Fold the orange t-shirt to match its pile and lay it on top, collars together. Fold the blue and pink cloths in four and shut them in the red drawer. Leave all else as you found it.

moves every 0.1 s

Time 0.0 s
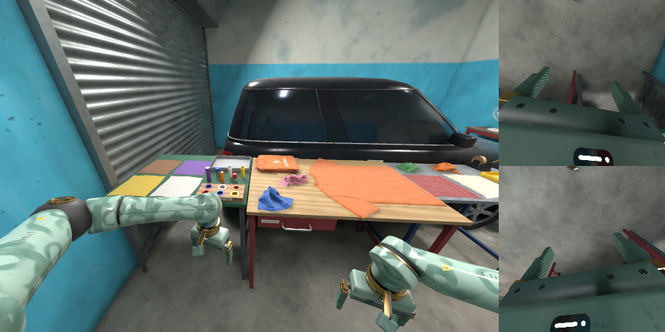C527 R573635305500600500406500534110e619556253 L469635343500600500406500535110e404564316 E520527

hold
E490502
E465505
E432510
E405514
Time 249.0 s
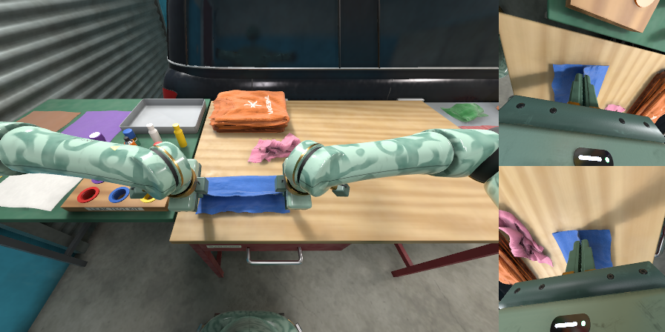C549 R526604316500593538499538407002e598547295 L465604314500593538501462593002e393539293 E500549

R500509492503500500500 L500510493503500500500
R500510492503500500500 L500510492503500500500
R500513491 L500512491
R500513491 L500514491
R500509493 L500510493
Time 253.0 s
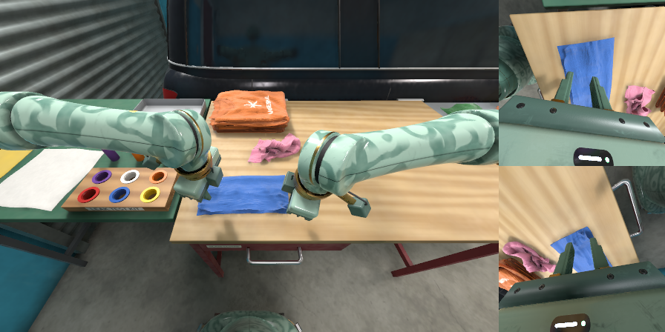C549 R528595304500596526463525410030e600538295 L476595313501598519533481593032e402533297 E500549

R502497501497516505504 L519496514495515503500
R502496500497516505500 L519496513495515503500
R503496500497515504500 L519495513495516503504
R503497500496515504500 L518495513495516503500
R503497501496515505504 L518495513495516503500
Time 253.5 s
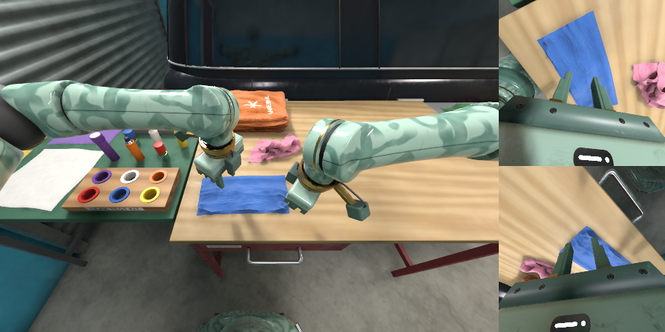C549 R529594305499598520437515423038e602535293 L485593320499600510559493581036e413533302 E500549

R502497501497515505500 L519496513496516503500
R501497501497515504500 L520497512496515503500
R501499501497515504500 L520499511496515502500
R500501502497515503500 L520500510496515501503
R499502502498514503500 L521501509497514500500
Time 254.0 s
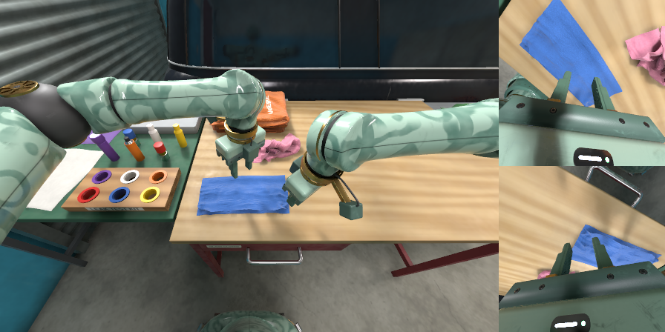C549 R529593306497599516418506443038e604534292 L496592326497600502579501561039e426535306 E500549

R498502502498514503500 L521502508497514500500
R498502501497514502500 L521502507497514500500
R498502502497514502500 L522502507497514500500
R498502502498514503500e501503500 L522503507497514500500
R498502502498514503500 L522503508497515501500
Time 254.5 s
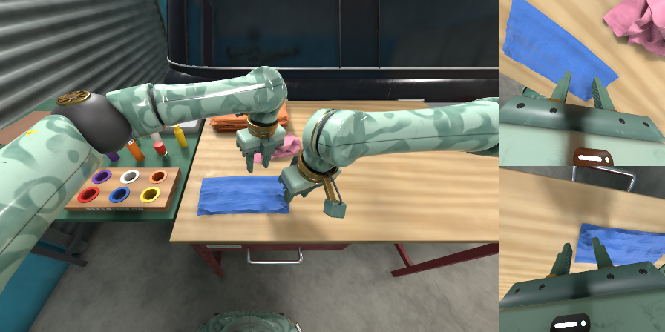C549 R528595307495599512406500465038e603534292 L508594330496600496592505539039e440539307 E500549

R499501502497514503500 L522502508497515501500
R498502502497514503500 L521503508497514500500
R498504501498514502500 L521504507497514500500
R497507502498513502500 L521507506497514500500
R497511503498511502500 L520512504498512500500
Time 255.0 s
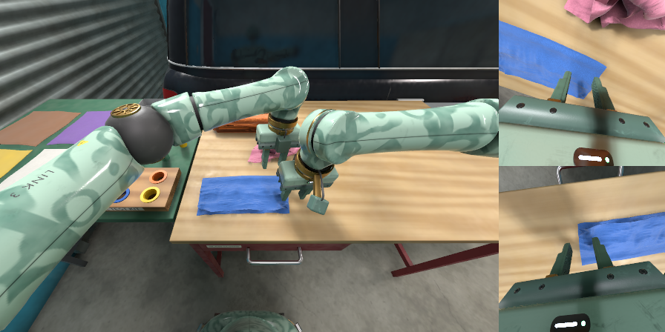C549 R527597308494599509401495488038e602535293 L518596333493599491598508515039e457543305 E500549

R497515502499508501500 L519517504499510499500
R497518502500507501500 L519520503500510499500
R497518503500506501500 L517520502500509499500
R498512501500504501500 L511514500
R499504500 L504505500501502499500
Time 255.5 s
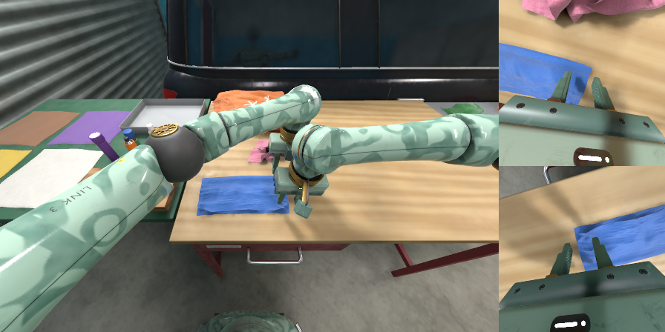C549 R526605310493599509400493500038e601540294 L526605334493599490600507499039e469549300 E500549

hold
hold
R500509499 L501509499
R500517499 L502518499
R500519500 L501520499
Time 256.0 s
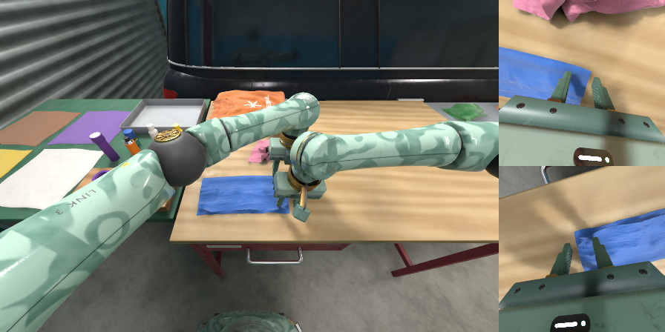C549 R526610310493599509400493500038e601542294 L527610334494599491600506499039e470551299 E500549

R500514500 L501515499
R500509499 L500509499
R500506499 L500506499
L499503500
hold
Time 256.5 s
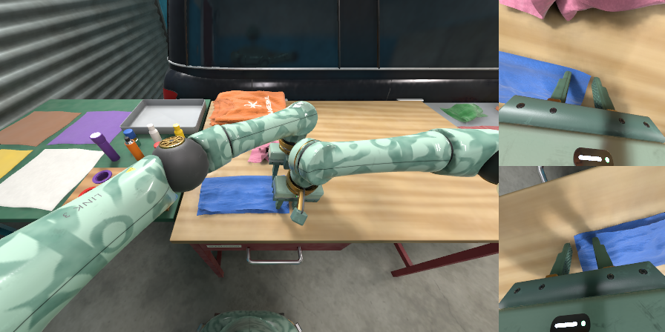C549 R526613310493599509400493500038e600545294 L527614335494599491600506499039e471554299 E500549

hold
R499503500500500500495 L498502500500500501495
R498503500500500500490 L497502500500500501490
R495503500 L496502500
R495503500500500501494 L495502500499500501494
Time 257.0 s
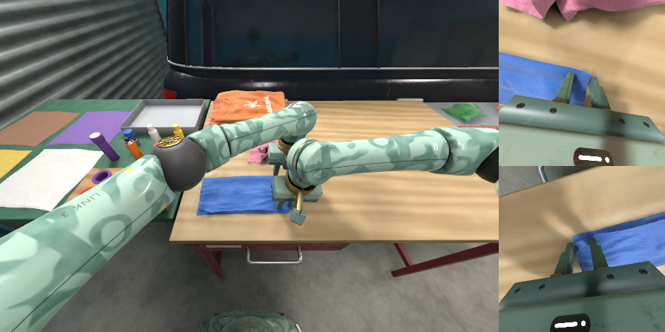C549 R525613310494599509400494500022e599545295 L527614334494599491600506499024e469554299 E500549

R495503500 L494502500
R496503499500500500495 L494502500500499501494
R495503499 L494502500
R496503499500500500495 L494502501500500501495
R497503500 L495502501
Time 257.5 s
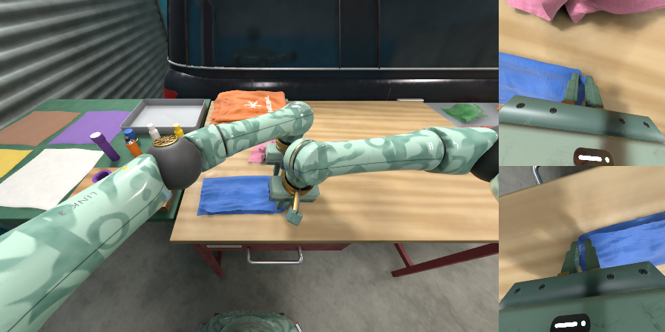C549 R524613310493599509400493500012e598545296 L525614335494599491600506499013e468554300 E500549

R497503500500500500494 L496502500500500501493
R496503500499500500494 L494502500500500500493
R495503500 L493502500
R496503499
R498503499
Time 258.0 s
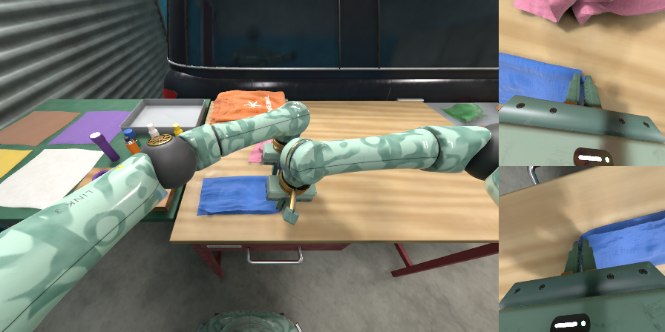C549 R522613310493599509400493500004e597545296 L523614334494599491600506499009e465555301 E500549

hold
R499502499 L498500500
R499496499 L498494500
R497488499 L497486501
R494478499501500500495 L494477500
R492475499 L492475499
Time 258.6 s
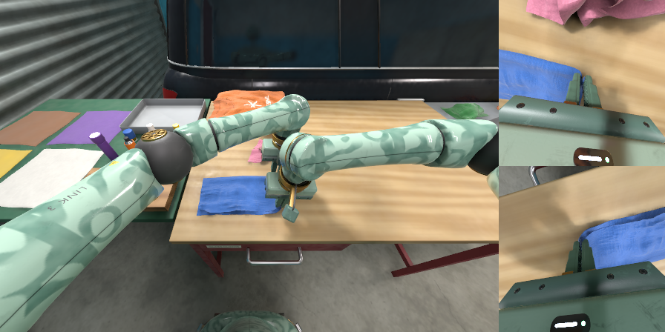C549 R521608310493599509400493500002e596542297 L521609334494599491600506499009e462552302 E500549

R494483500 L495483499
hold
L500499499
hold
hold
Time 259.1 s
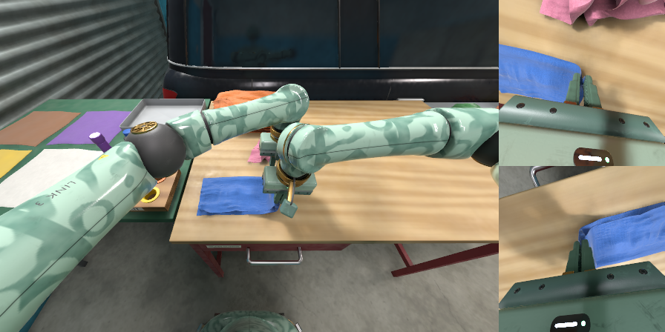C549 R519604310493599509400493500002e595539297 L520604334494599491600506499009e460550303 E500549

hold
hold
R496495499 L495495500
R491490499500500499500 L490490499
R488487499 L487487499
R488487499499500499500 L488488499500500499500
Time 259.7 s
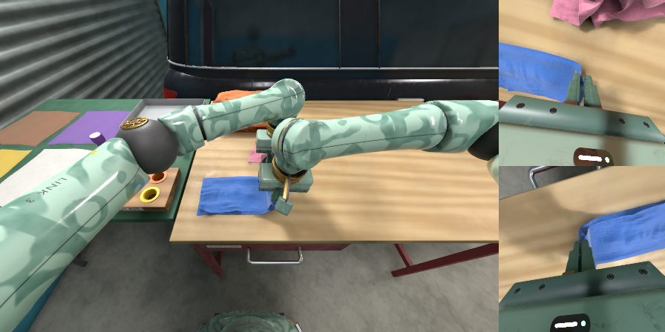C549 R516601310494599509400494500002e592536299 L517601334494599491600506499009e457548304 E500549

R489488499e487494505 L488488499
R489488499500500499500e489494504 L488488499500500499500
R488488499501500498500 L487488499
R486487499500500498500 L486487499500500498500
R486489499500500498500 L486488498499500497500
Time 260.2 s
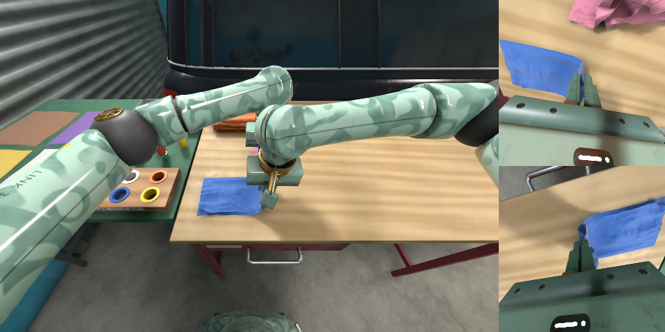C549 R510595310496600509400496500002e584531302 L510595334496600492600504499009e447545306 E500549

R486489499500500498500 L486488499
R486488499500500498500 L486488499500500498500
R486488498500500497500 L486488498500500497500
R484490498500500497500 L484491498500500497500
R482492498500500497500 L482492498500500496500
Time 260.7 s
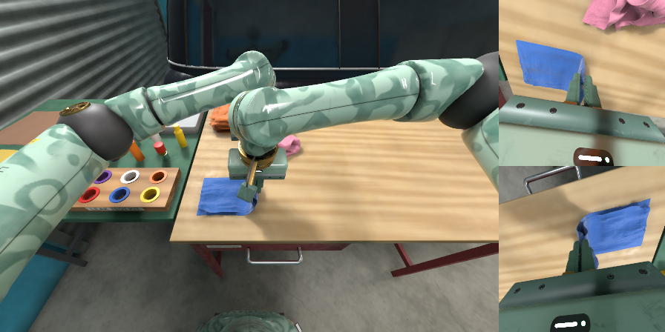C549 R502589309501600509400501500002e574525303 L503589334501600491600499499009e437543307 E500549

R481493499500500497500 L481493498500500495500
R481494499501500496500 L481494498500500495500
R483498499501500497500 L483499498499500496500
R486503498500500498500 L486503498499500496500
R488506498500500498500 L488505499500500496500
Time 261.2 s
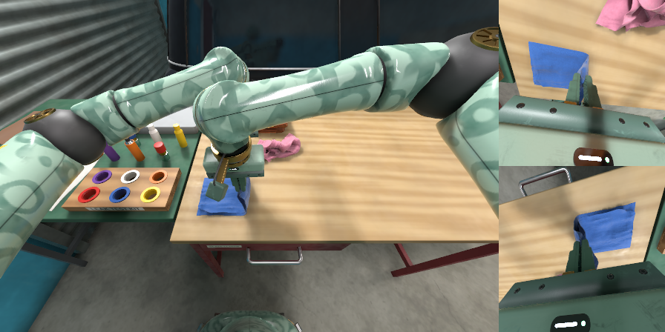C549 R493588309506599509400506500002e562522304 L494588333510599491600490499009e425546305 E500549

R487506499500500497500 L487506499500500495500
R487505499 L486505499500500495500
R487505499500500498500 L487506498500500495500
R488507499500500498500 L488507499500500496500
R488508499500500497500 L488509499500500496500
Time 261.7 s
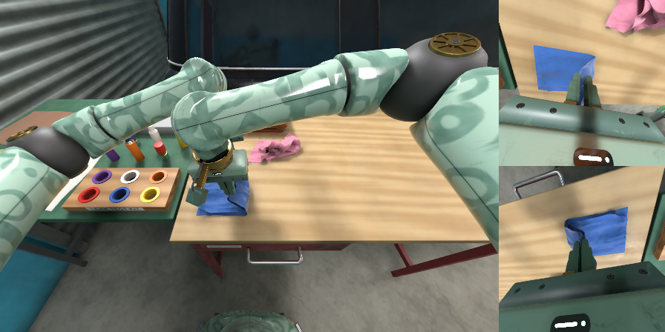C549 R487591309511599509401511500002e552523304 L487592333518598491598482500009e415552302 E500549

R488509499e484509500 L488509499500500495500
R488509499501500498500 L488509499500500495500
R488509499501500498500 L489509499500501495500
R488509499500500497500 L488509499500501496500
R487511498500500497500 L487511499500500496500
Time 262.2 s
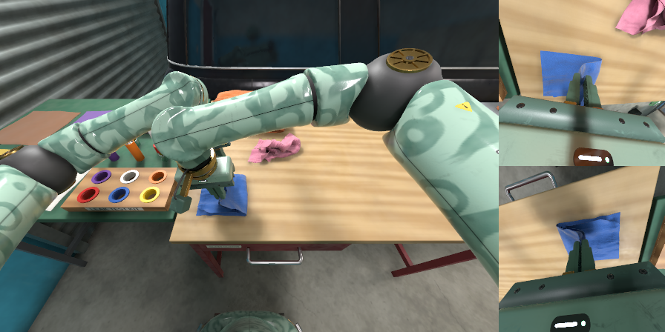C549 R480596308515598509401515500002e543526303 L481596333527596490596473499009e407558298 E500549

R487512499500500497500 L486513498500500495500
R486513499500500497500 L485513499500500495500
R487513499500500497500 L486512499500500496500
R492508499501500498500 L492508499
hold
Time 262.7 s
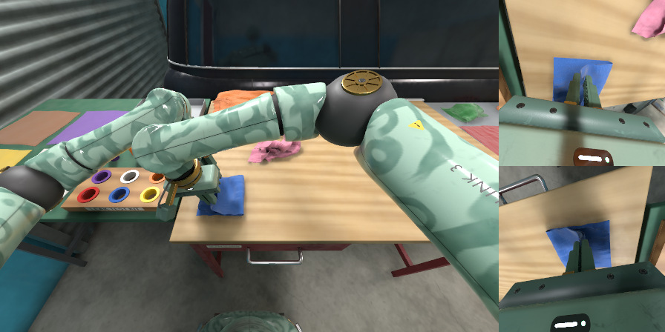C549 R474602308521597509402521501002e533531301 L474602332534594490594466499009e400564292 E500549

L501500499501500500500
hold
hold
L500499500
R500500499 L500499500
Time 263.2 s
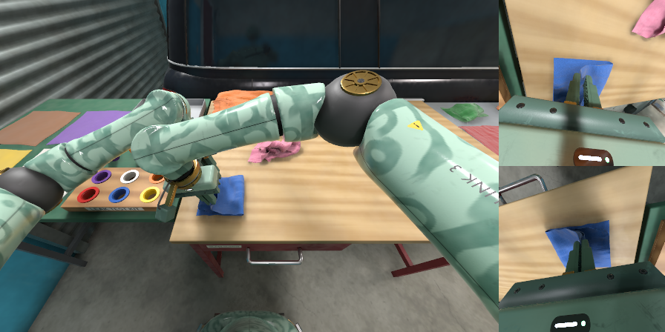C549 R474602308521597509402521501002e533530301 L474603332534594491594466499009e400564292 E500549

R497503499500500499500 L497503500500500499500
R494507500 L494507500500500498500
R492509500500500498500 L492509501500500497500
R492510499 L491510501500500498500
R490511499 L490511500
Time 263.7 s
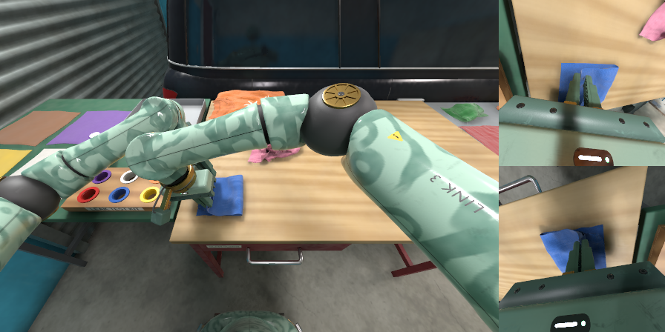C549 R470607308523597509403523501002e528533299 L471607333537592491593463499009e398567289 E500549

R489513500 L489512499
R491509500 L492509499
R495504499 L496504500
L499500500500500500500
hold
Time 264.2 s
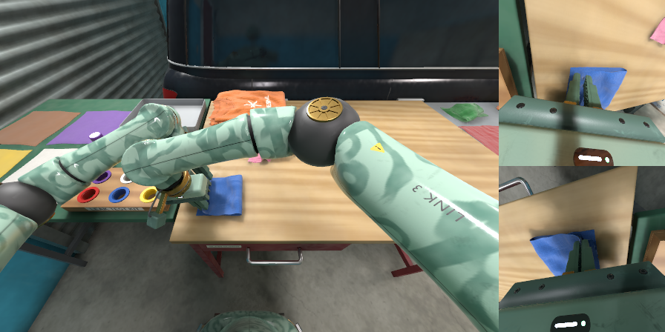C549 R467610308523597509403523501002e524537298 L468610333537592491593462499009e396569287 E500549

hold
hold
R500499500500500500514 L499499499500500500507
R498498500500500500520 L498498499500500500513
R497497500 L497497500
R496496499 L497496500
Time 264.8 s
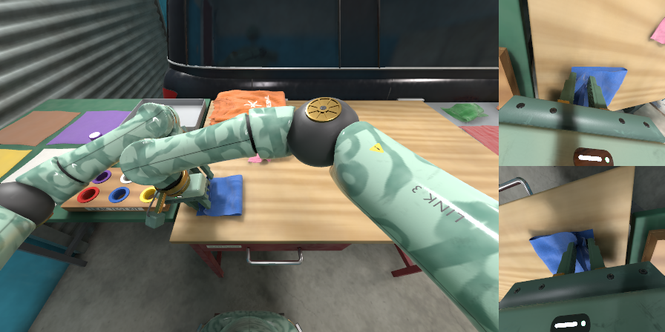C549 R466609308523597509403523501022e524537297 L467609333537592491593462499022e395569287 E500549

R494497499e497509498 L494497499
R492497499e497519498 L492497499
R490497500500500502500e498519499 L490496499
R489496500500500504500e500513500 L489495500
R489493500500500507500e503506502 L489493500500500502500
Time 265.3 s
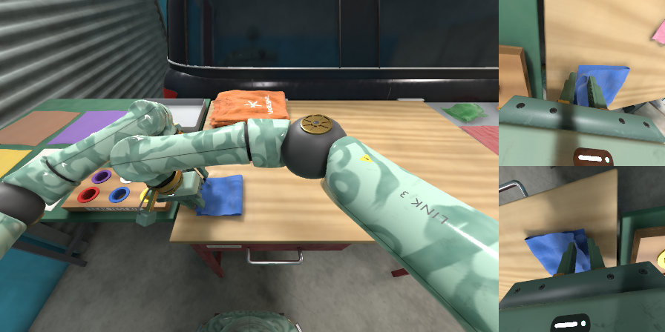C549 R462608308520598508402520501022e523543296 L462608333537592491593463499022e393567285 E500549

R490490499500500509503 L489490499500500504503
R493486499501499509500 L492485499500500509500
R496481499500500509505 L496481499500500512505
R501473500500500509500 L502473500500500514500
R504469500500500508500 L506469500500500514500
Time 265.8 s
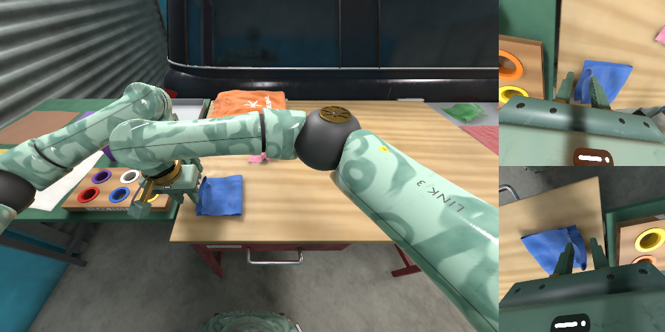C549 R459599308504600509400504500030e530540300 L459599333522597491598478499030e394558290 E500549

R504479499 L505478500500500509500
R502492499
L499500499
R500500500500500500500
hold
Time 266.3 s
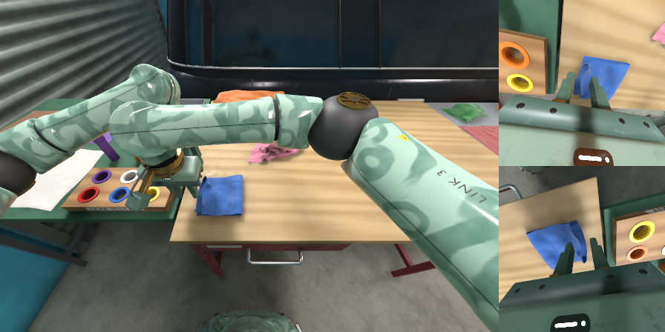C549 R460594308500600509400500500030e533537301 L460594333514599491599486499030e397553293 E500549

hold
hold
R513496500500495500500 L499495500500494502500
R527492501499490499503 L498491501500487503503
R535489502499488499500 L499489501501484504500
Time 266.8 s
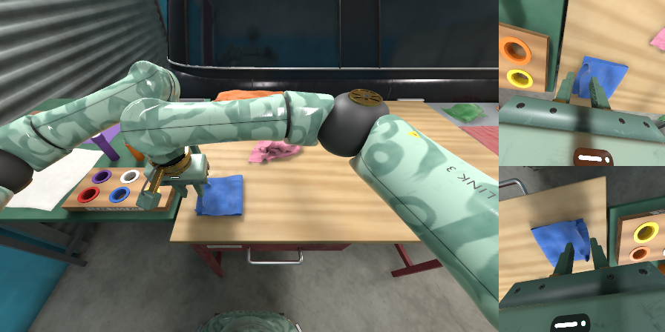C549 R465592308500600509400500493033e538537303 L460592333513599492599488508030e396550294 E500549

R534490502499488499500e533499508 L498490501501484504504
R532491502499488499500e531501506 L498490502501484504500
R530492504499488498500e529501504 L498491502500484504500
R527493507499487498500 L499493501500484503500
R523494510499485499500 L499495501500485502500
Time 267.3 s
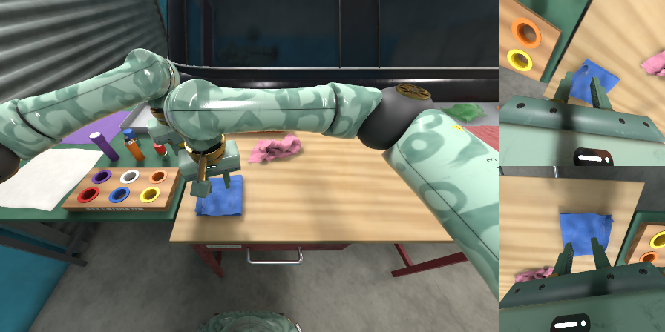C549 R481588311500600507404502471033e554537306 L459588334507600496593494536034e396544294 E500549

R520495512499484499500 L499496501500485501500
R518496514499484499500 L500496501500485501500
R517496514499484499500 L501497501500485501500
R518497515499483499503 L500498501500485501500
R518497515499484499500 L500497501500485501500
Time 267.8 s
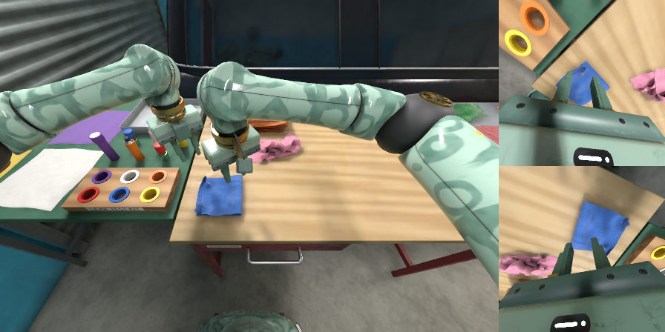C549 R491586318499600505417502444036e563540306 L459586335506600498580496560034e396541295 E500549

R517497514500484499500e513510499 L500497501500485501500
R517496514500484499500 L500497501500485501500
R517496514499484499500 L500497501500485501503
R517496515499484499500 L501498501499485501500
R517496515500484500500 L501497501499485501500
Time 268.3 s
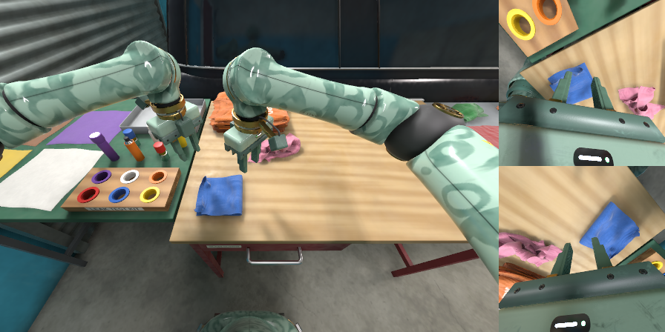C549 R500584326499600503437502422036e570544305 L459585336505600499560498580037e397538295 E500549

R518497514500484500500 L500497501500485501500
R518496514500484499500 L500497501500485501500
R517496514499484499500 L500497501500485501500
R516496515499484499500 L500497501500485501500
R517497515499484499500e505507498 L500497501500485501500
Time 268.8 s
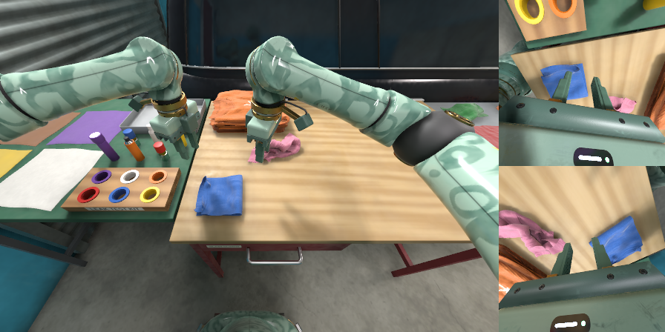C549 R509582334499600502462501407036e574546304 L459584337503600500536499593037e398534295 E500549

R517496514500484499500e504507498 L500497501500485501500
R517496514500484499500 L500498501500485501500
R517496515500484499500 L500497501500485501500
R518497515499484499500 L500497501500485501500
R517496513499485500500e506496500 L500497501500486501500
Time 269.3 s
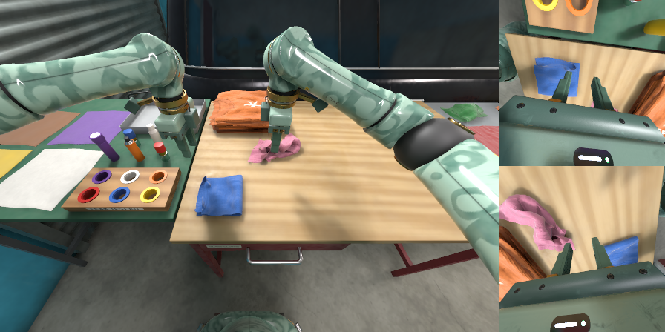C549 R519581342500600500491500400036e576549303 L459583338501600500509500600037e399531296 E500549

R510497508500491500500e505495500 L500498500500491500500
L500499499500497500500
hold
R500500499
hold
